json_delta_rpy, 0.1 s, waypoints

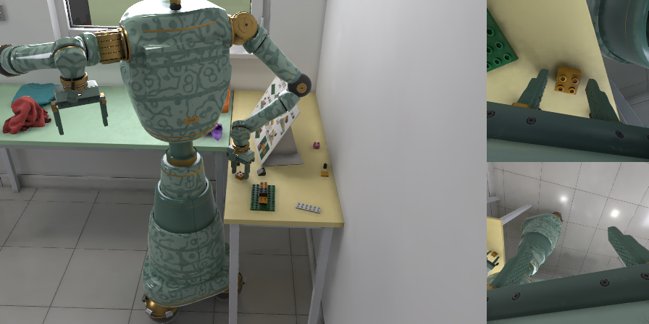R 361 -391 527, 1 0 -100, 0 -100 0, 110. L 110 217 23, 0 1 -100, -89 -46 0, 55. Base. Camera 1621 -495 1233, -74 36 -57, 42 91 2

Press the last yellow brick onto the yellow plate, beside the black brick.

{"right": {"position": {"x": -0.2, "y": -0.5, "z": -0.3}, "rotation": {"roll": -0.4, "pitch": 0.4, "yaw": 0.0}}, "left": {"position": {"x": -0.4, "y": 0.1, "z": -0.8}, "rotation": {"roll": 0.0, "pitch": 0.1, "yaw": 0.9}}, "base": {"forward": 0.2, "left": 0.2, "turn_left": 0.0}}
